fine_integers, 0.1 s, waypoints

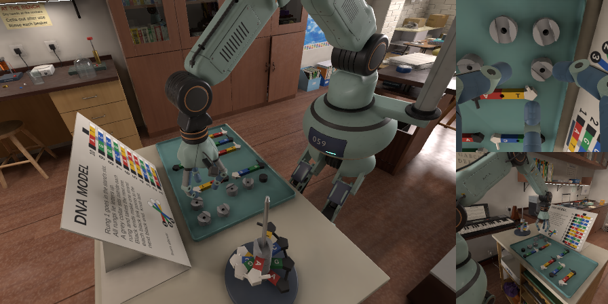R 548 -75 109, 1 0 -100, 73 -68 1, 45, tips 0 -30 146, 27 15 147, -26 16 147. Base. Camera 754 290 520, -51 -62 -60, -75 66 -5
54805,-7530,10933,28751,12566,98,4476,0,-3015,14627,2660,1522,14657,-2608,1553,14679,0,0,0

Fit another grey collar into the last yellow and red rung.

55807,-10903,4998,30144,8773,109,4536,0,-3097,14625,2674,1522,14675,-2596,1552,14684,23,-18,0
